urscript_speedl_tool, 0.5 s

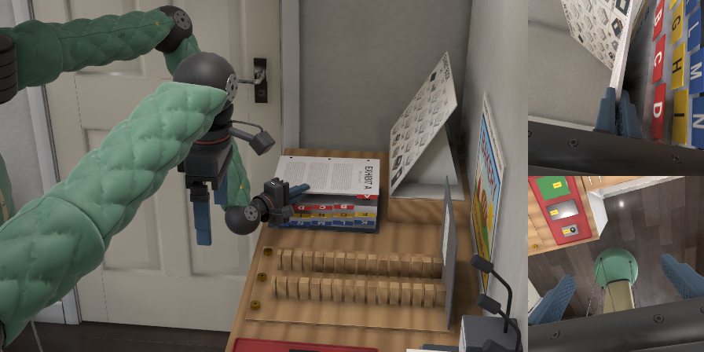R -90 594 1034, 0 100 0, -15 0 -99, 110. L 81 983 1836, 75 1 66, 0 100 -1, 4. Base. Camera 1081, -1 46 89, 100 2 0

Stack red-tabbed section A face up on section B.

speedl(in_tool([0.000, 0.000, 0.000, 0.00, 0.00, 0.00]), a=5) # right
rq_move(0) # right
speedl(in_tool([0.001, 0.008, 0.001, -0.11, 0.01, -0.09]), a=5) # left
rq_move(254) # left
set_base([0.000, 0.000, 0.000])
